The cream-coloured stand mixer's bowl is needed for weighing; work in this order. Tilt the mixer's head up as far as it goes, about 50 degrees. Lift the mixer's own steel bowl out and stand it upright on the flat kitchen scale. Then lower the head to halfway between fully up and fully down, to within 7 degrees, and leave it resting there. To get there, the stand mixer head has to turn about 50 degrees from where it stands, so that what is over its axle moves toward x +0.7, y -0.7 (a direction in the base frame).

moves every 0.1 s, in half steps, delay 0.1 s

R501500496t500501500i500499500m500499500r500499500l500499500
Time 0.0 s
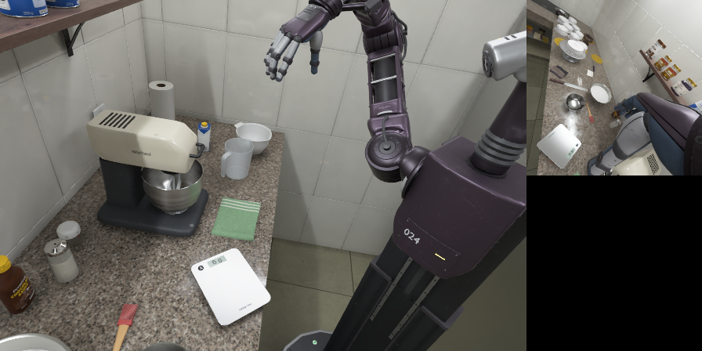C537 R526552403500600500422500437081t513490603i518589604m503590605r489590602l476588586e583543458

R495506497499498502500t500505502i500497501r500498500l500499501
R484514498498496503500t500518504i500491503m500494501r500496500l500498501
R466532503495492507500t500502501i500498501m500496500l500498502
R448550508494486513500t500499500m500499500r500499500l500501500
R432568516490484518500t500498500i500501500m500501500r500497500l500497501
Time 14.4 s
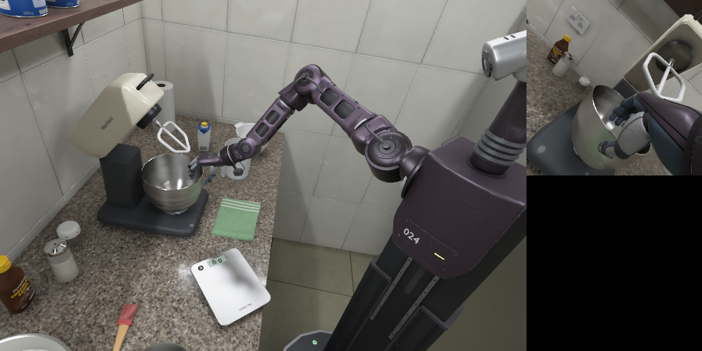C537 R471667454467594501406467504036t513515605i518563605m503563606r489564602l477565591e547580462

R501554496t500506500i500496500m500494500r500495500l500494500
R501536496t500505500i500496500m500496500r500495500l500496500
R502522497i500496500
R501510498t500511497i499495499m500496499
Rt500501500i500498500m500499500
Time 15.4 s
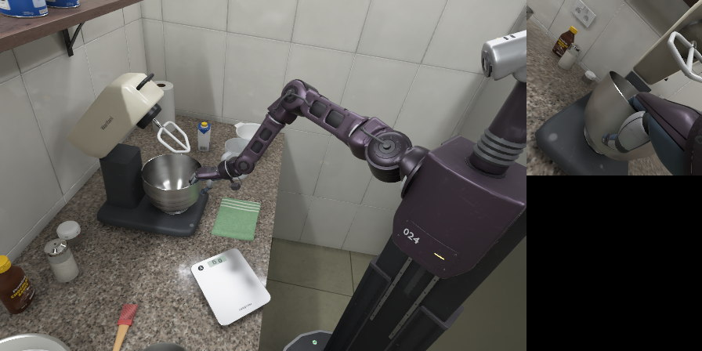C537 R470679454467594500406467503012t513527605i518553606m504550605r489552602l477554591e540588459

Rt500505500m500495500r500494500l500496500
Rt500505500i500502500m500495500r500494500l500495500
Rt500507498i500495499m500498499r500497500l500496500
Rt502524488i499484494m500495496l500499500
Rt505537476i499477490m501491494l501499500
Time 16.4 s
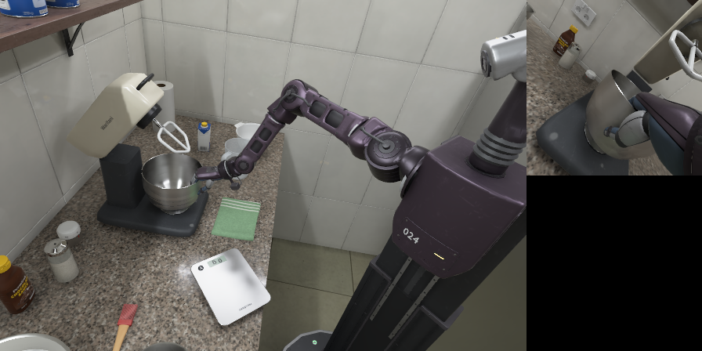C537 R470679454468595500405468503000t515536603i517546603m506543604r489543603l478545591e540588459

R501494496
R501488498
R501480498m502489494l501499500
R501466498
R502456497e523484516
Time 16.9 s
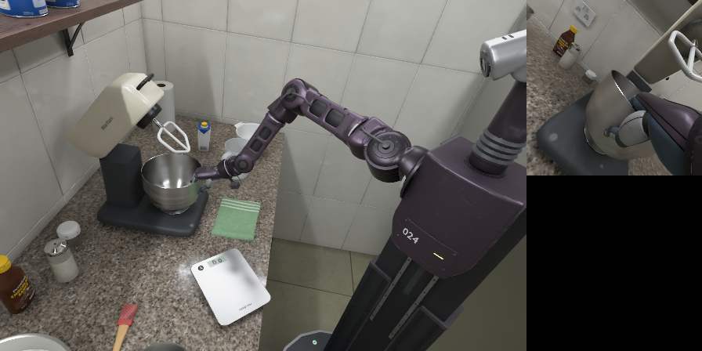C537 R470678454469595500405469503000t515536603i517546603m502542604r489543603l477545591e541587459

R504456498e522482513
R505468496e516486509
R502482497
Rt503537472i499483492l499500500
R500494497504500505500
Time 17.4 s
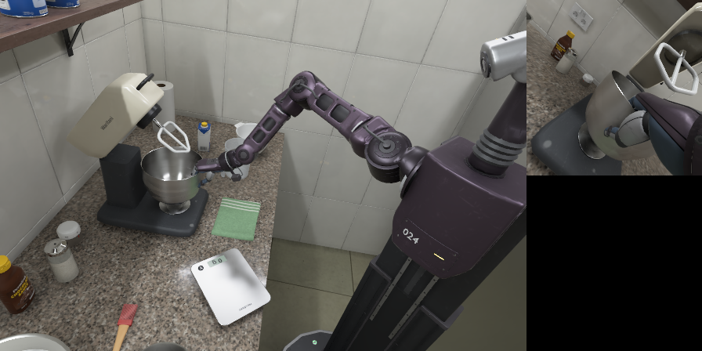C537 R470671454469595500405469503000t515536603i517546603m502542604r489543602l478545591e545583462

R502494497
hold
hold
R502494497501500506500
hold
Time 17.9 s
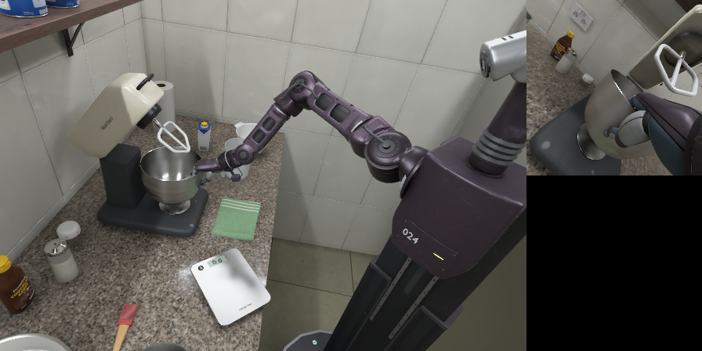C537 R470671454468595500405468503000t515535603i519546604m502542604r489543602l477545591e545583462

R504494491
R508494481t502538472i498484492m503489493l500499500
R518494464502496504500
R524494448502494504500
R532494430502490504500
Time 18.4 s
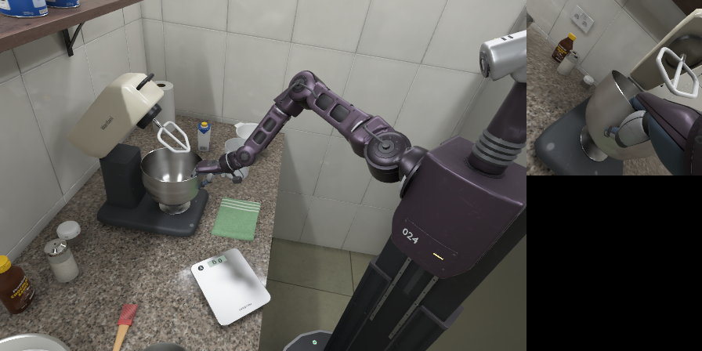C537 R471671450467595500405467502000t515536603i515546603m503542604r489543602l477544591e545583462

R540494416502488504500t501537473i502483492
R548494407503486502500
R552494405503484502500
R556494407502482504500
R562494409502480504500t500538472i499485492m501490493l501499500
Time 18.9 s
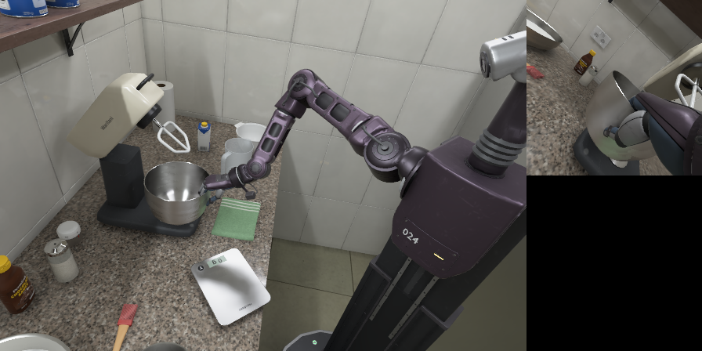C537 R481671430468595498406468492000t515535603i517545604m503542604r489543602l477544591e544582461

R568494418502478504500
R576496424500474503500e500508503
R583498431502470501500
R590498438503468502500
R592502450502464504500
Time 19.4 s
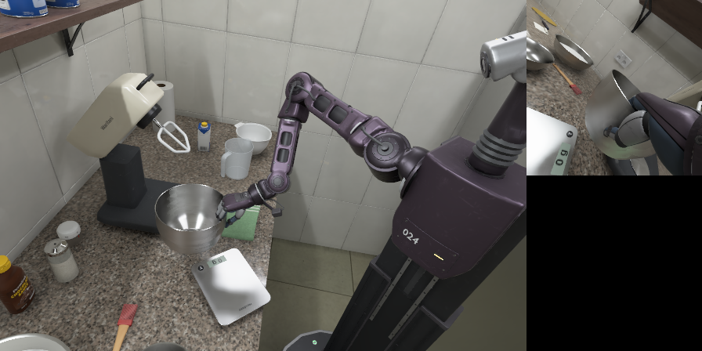C537 R499671410469595492409468472000t515535603i518546603m505542604r489543602l478543591e543584460

R586504461500462503500t499538472i499485493m499490494
R580508470500460503500
R571510479500462503500
R559514485500462503500
R547518489500462503500
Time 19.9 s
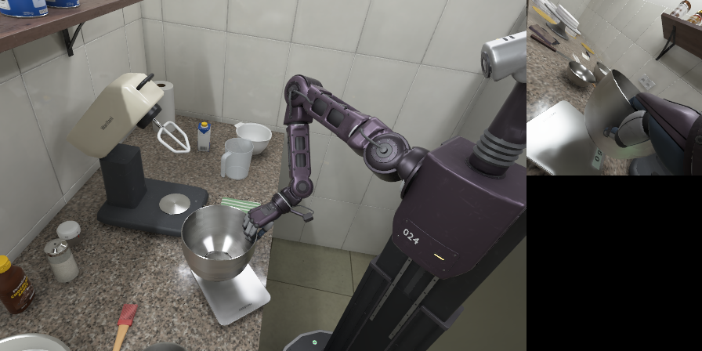C537 R519673400473595484423469444000t515535603i517545604m507543604r489543602l478544591e542585460

R531522495502462504500
R519524501502464504500
R508524506500470503500t498538472i500486493l501498499
R501518506500476503500
R497512505500484503500
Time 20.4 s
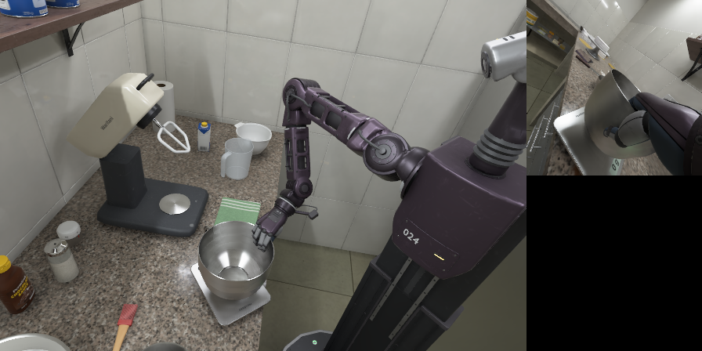C537 R527679400479595478444470423000t515535603i516545603m507542604r489543602l478543591e541586459

R496506502499490504500i502485493l501500500
R500500500498496503500
R501496498
hold
hold
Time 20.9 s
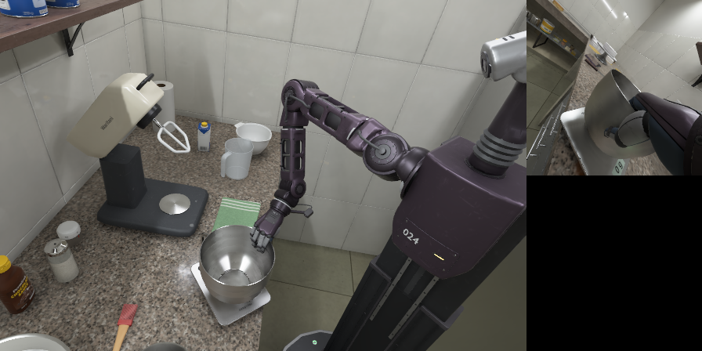C537 R526682401482596477451471418000t515535603i516545604m506543604r489543602l479544591e540587459

R501496498495500504500
Rt498538473i501486493l499499500
R501500496
R499504494
R498506496
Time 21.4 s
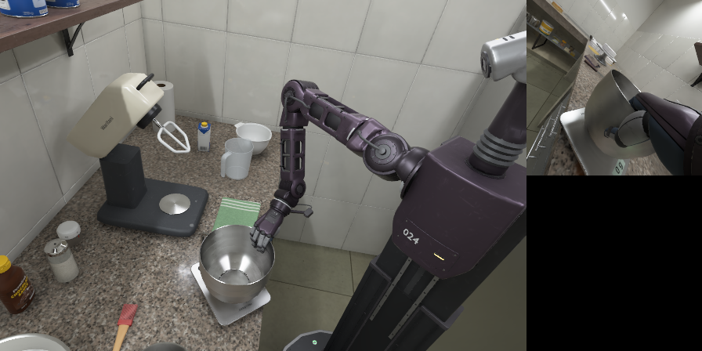C537 R526682401482595476451470419000t514535604i516545604m506542604r489543602l478543591e540587459

R498506496
R500506497t499538472i501485493m498489493l500498499
R501506496
R502506497
R501506498
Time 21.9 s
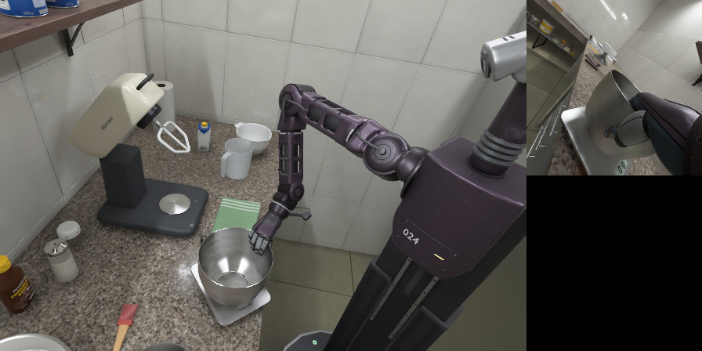C537 R526685401482595476451470419000t514535604i516545604m505542604r489543602l477543591e539590458

R501508498
R501494498
hold
hold
R501496496
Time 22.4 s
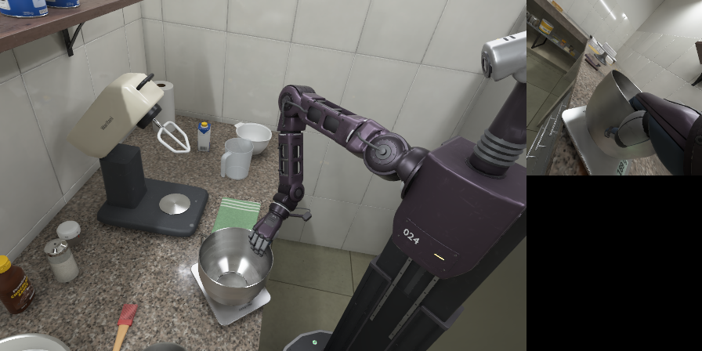C537 R526685401481595475451469419000t514535603i516546604m504542604r489543602l477543591e539590458

hold
hold
R501498496500500500500t497523488i500491496m500494497l500499500
Rt499502499i500499500m500499500l500499500
R501498498t500498500i500502500m500502500r500502500l500502500
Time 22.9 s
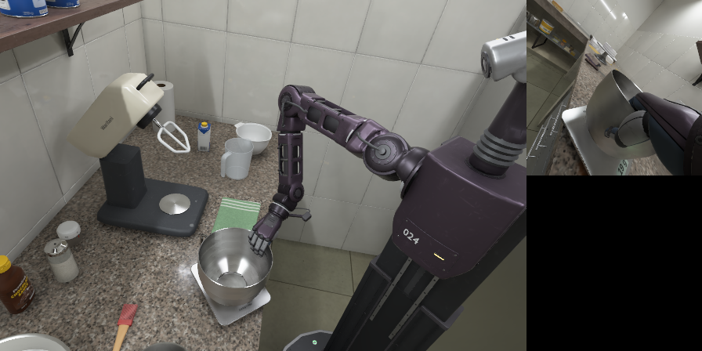C537 R525685400482595476451470419000t514535603i516546604m504543604r489543602l477542591e539590457

Rt500497500i500504500m500504500r500505500l499503500
Rt499494500i500507500m500508500r500510500l499508500
Rt498493500i501508501m500508501r500508500l499509501
Ri501508501r500506500
Rt499497501i502506501m499503501l500505501
